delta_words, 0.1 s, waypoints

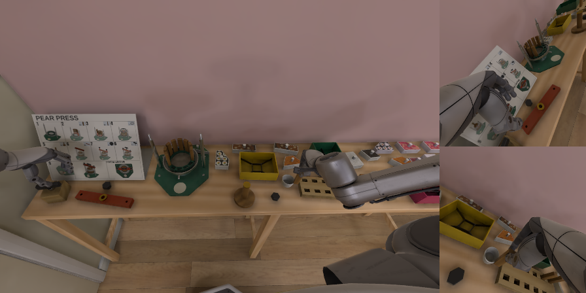R 313 614 420, 2 100 7, 20 -7 98, 0, tips 17 39 134, 17 60 135, 7 48 68, -11 47 60. L -530 539 350, 0 100 0, -48 0 -87, 48, tips 13 -18 134, 24 -83 136, 6 -83 135, -11 -84 131. Base. Head -15 48. Camera 1596, 0 75 67, 100 0 0

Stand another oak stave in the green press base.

R left 36 up 3 away 5 ccw 1t504532485i507467482m500500500r500500500 L right 0 cw 1 open 1t500500500m500499500r500499500 B500500500 E501500
